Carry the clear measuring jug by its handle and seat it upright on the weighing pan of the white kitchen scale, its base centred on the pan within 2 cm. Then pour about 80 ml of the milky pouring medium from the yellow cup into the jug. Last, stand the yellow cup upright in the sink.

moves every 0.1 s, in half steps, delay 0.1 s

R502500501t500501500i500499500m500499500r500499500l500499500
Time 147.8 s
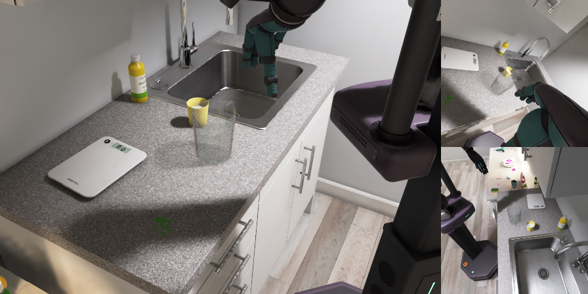C536 R518583418500600500472500596096t515488623i521606624m504606625r487607622l472604602e586503454

R501504512497502501500t500512501i500488501m500488500r500488500l500491505
R500510527490504502500t500512501i500486501l500492504
R498522557481508502500t500514501i500487500m500488500r500489500
R496532586471512503500t500513500i500488500m500488500r500488500l501489503
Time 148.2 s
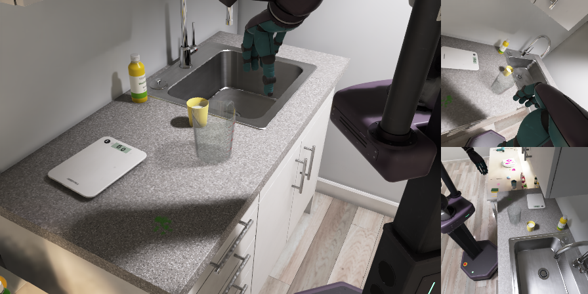C536 R518586424499600493475507597073t515503625i521589625m504592625r488593622l473593608e589502456

R496542608465516507500t500513500i500488500m500488500r500488500l500487502
R500548619463518510500t500512500i500488500m500488500r500489500l500488501
R502552618465516516500t500511500i500488500m500488500r500488500
R505554617467516521500t500510500i500495500m500488500r500488500l500492499
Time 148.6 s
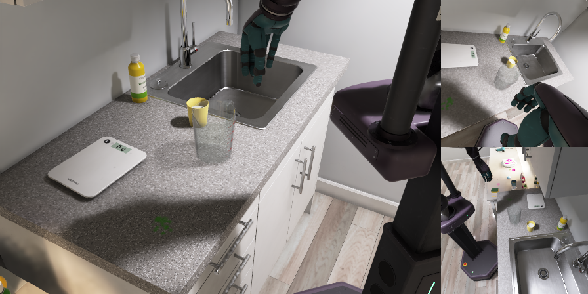C536 R517595443491595471484527595042t515518625i521574625m504576625r488577622l473578610e602500459

R507554614470514527500t500507500i500495500m500495500r500495500l500498499
R508556612473514531500t500503500i500497500m500496500r500496500l500497500
R506558611476514533500i500498500l500498500
R506562611480514535500t501508498i500495499m500496499l500497500
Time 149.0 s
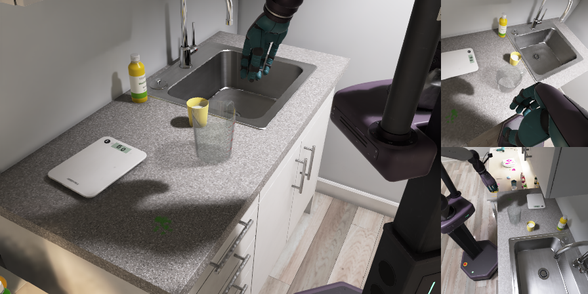C536 R516605462471586457485540590032t515523624i521570625m504570625r488571622l473574609e610499457

R505564608484514537500t500504499i500498499m500499499
R504566606487516538500t500499500i500501500m500501500
R505566604493516539500i500502501m500501501
R509566601500518540500
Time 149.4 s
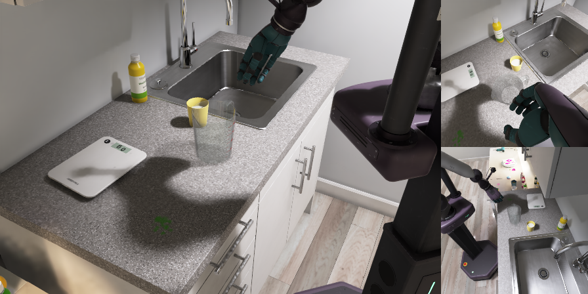C536 R516615479452575455484543589030t515525624i521570625m504570625r488571622l473573609e605500462

R513564597504518540500e417518561
R516564591507518539500e403530571
R517564590511518539500
R516566582514518539500
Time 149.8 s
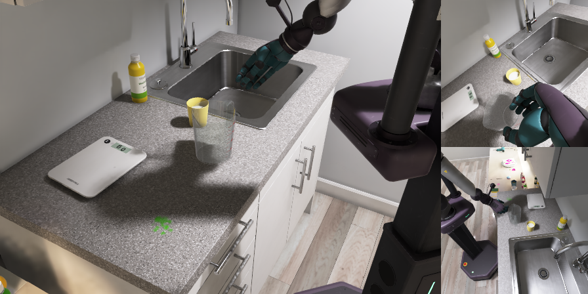C536 R517627498428560464484535592031t515524624i521570626m504570626r488571622l473573609e589504474

R517568572518518536500
R518570561520516535500
R522572549523514534500
R522574540525514535500
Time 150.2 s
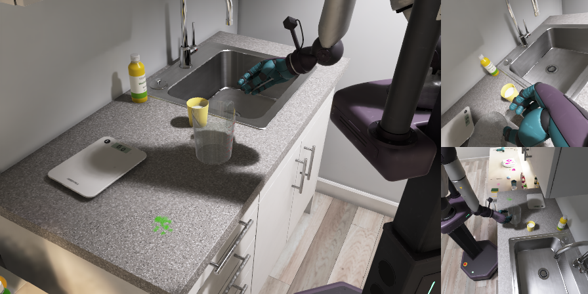C536 R519639510414547479487520597031t515524624i521570626m504570626r488571622l473573609e568521494

R523572534525512535500e401672602
R524572528526512533500
R520562522522510527500
R513546514516508522500
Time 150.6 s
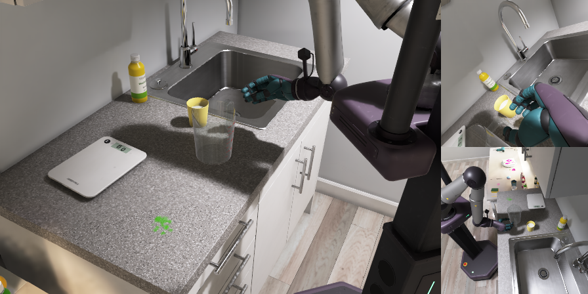C536 R523650516406533491492504600031t515524624i521570626m504570626r488571622l473573609e554550510

R508526506511504514500
hold
hold
hold
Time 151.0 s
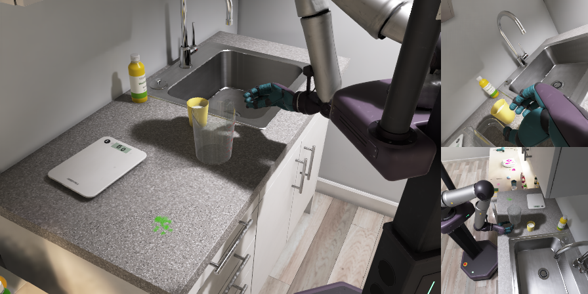C536 R523652517405529493493500600031t515524624i521570626m504570626r488571622l473573609e552559513

hold
R503500499
R501500498500502500500
R497502496500506500500
R489506490500512500500
R480512487500522500500
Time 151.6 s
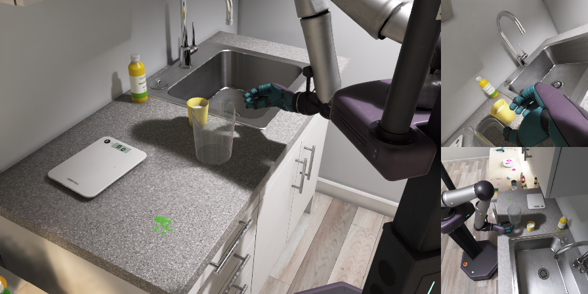C536 R523653516404529495495500600031t515524624i521570626m504570626r488571622l473573609e551560513

R471514483500530500500
R465514484500530500500
R463514488500524500500
R463510497500514500500
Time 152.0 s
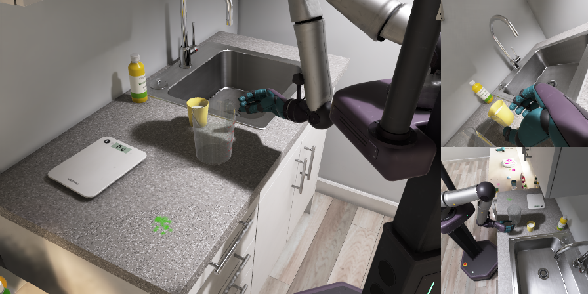C536 R517655515405529510511500599031t515524624i521570626m504570626r488571622l473573609e549564512

R466508501500508500500
R471502503e492496489
R481502502
hold
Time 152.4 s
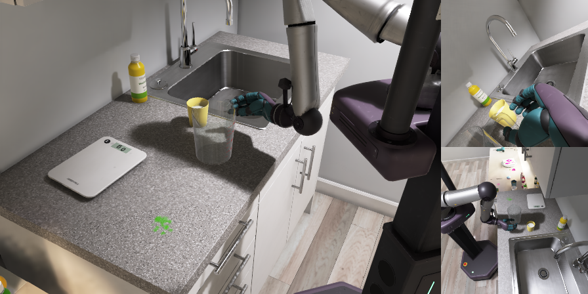C536 R510657515406529515516500599031t515524624i521570626m504570626r488571622l473573609e547564510

hold
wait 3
R504498497
R506496496
hold
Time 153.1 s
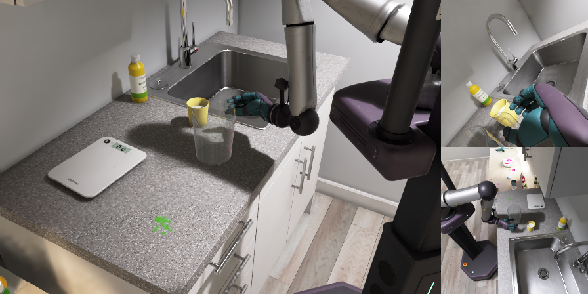C536 R510657515406529515516500599031t515524624i521570626m504570626r488571622l473573609e547564510

hold
hold
Rt500501501i500498500m500498500r500498500l500499500
Rt500504501i500494500m500494500r500494500l500495500
Rt500505500
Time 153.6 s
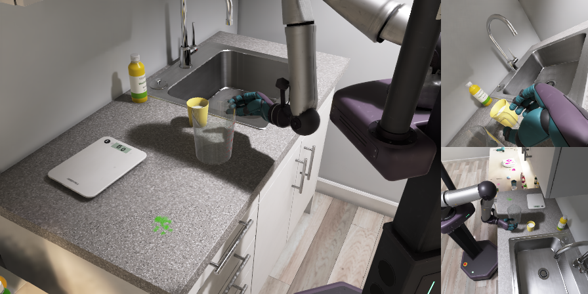C536 R510657515406529515516500599025t515526625i521566626m504566626r488567622l473570609e547564510

Rt500507500i500494500m500494500r500494500l500495500
Rt500506500i500494500m500494500r500494500l500495500
Rt500505500i500494500m500494500r500494500l500495500
Rt500506500i500494500m500494500r500494500l500495500
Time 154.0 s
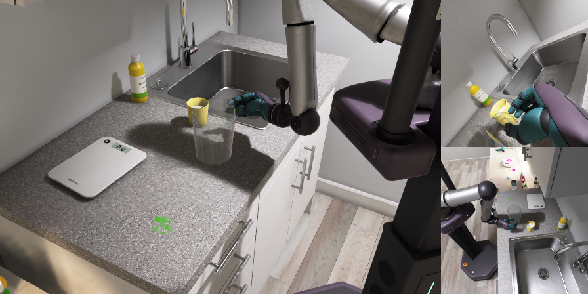C536 R510657515406529515516500599012t515532625i521560626m504560626r488560622l472564609e547564510

Rt500506500i500494500m500494500r500494500l500495500
Rt500501499m500494499r500494500l500495500
Rt500504499i500496499m500498499r500493500l500492500
Rt501514496i499493497m500498498l500492500
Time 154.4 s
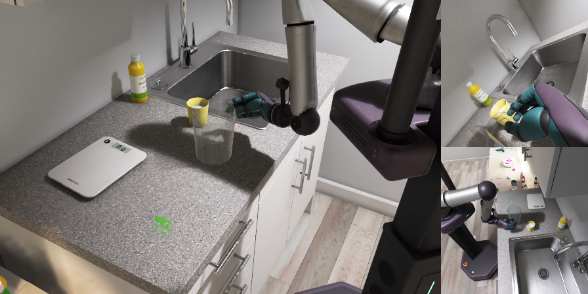C536 R510657515406529515516500599008t515533625i521556626m504555626r487553622l472557609e547564510

Rt502523492i499490496m500497498
Rt502527489i499487494m500494497r501496498
R496490498t502525490
R488478494i499486494m501493497r501494497
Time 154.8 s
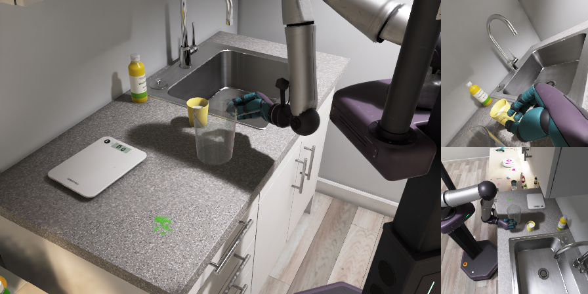C536 R510656515406530515516500599005t515536625i521556626m503555625r488551622l472551609e547563510

R468456488500502500500r501495498
R449436481500506500500
R430434475499508502500
R414448470499510502500
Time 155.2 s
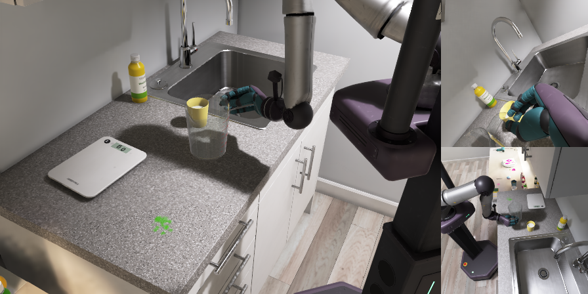C536 R502648513406530518519500598005t515535625i520556625m504555625r488552623l472551609e548554506

R400468467499510502500
R393482463499512502500
R389490461499514502500
R389492461500514500500
